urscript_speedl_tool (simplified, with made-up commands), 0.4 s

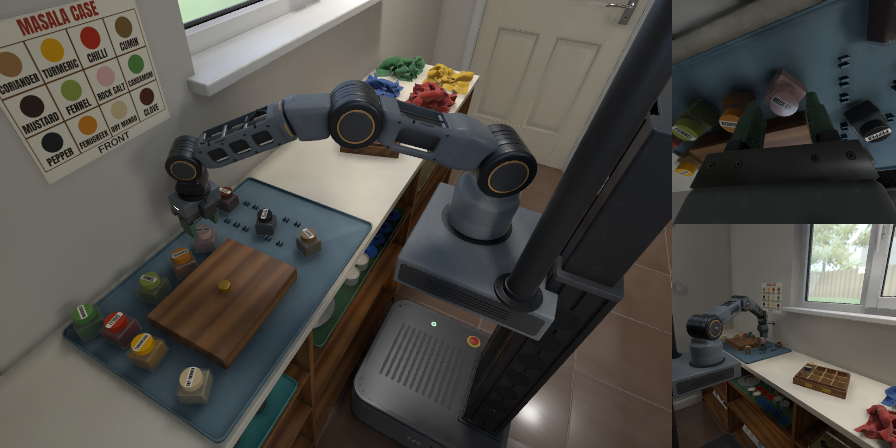R -302 622 649, -9 99 7, 59 0 81, 51. Base. Camera 703, 1 69 72, 100 -2 0

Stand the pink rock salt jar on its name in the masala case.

speedl(in_tool([-0.006, 0.001, 0.041, 0.01, 0.01, 0.00]), a=5)
rq_move(130)
set_base([0.000, 0.000, 0.000])
